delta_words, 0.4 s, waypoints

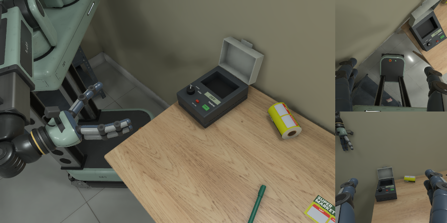R -213 460 416, 83 7 56, 55 9 -83, 126, tips 0 -75 146, 12 74 147, -12 74 147. L -33 384 950, 1 100 0, -9 0 -100, 126, tips 0 75 145, 12 -74 147, -12 -74 147. Camera 801, -13 76 63, 99 16 0

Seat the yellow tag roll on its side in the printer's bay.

R down 33 L down 33
